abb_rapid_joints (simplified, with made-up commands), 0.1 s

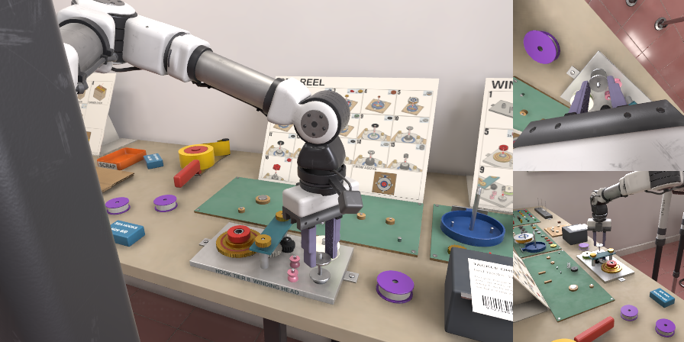R joints -23 102 107 127 90 69 35, 544 -232 58, 0 -1 -100, -69 73 0, 32. Torso joints 647. Base. Camera 44 -266 411, 89 24 -38, 24 -97 -5
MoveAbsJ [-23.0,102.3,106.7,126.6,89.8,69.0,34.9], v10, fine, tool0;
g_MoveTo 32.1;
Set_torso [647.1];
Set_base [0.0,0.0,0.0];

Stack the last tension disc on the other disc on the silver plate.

MoveAbsJ [-22.3,101.0,108.7,126.1,92.0,68.0,34.3], v100, fine, tool0;
g_MoveTo 0.2;
Set_base [-0.2,0.0,0.0];
